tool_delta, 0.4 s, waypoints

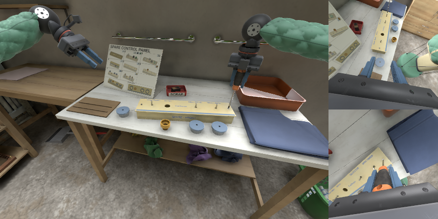R 322 251 541, 0 100 0, 85 0 -53, 33. L -286 167 571, 71 71 -6, -9 0 -100, 44. Base. Camera 439, 0 59 81, 100 0 0

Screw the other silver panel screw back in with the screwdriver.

R499502503500499602467 L500499501500499500500 B500500500
